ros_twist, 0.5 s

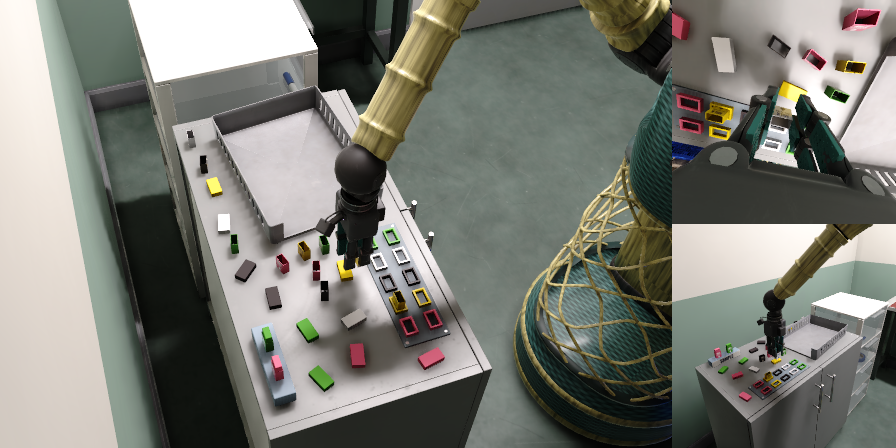R 782 -300 76, 2 -1 -100, -34 -94 0, 25. Base. Camera 1398 350 1264, -41 -47 -78, -77 64 2

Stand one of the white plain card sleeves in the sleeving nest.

twist: {linear: {x: -0.078, y: 0.016, z: -0.027}, angular: {x: 0.00, y: 0.00, z: -0.02}}
gripper: {position: 0.023}
cmd_vel: {linear: {x: 0.000, y: 0.000}, angular: {z: 0.000}}
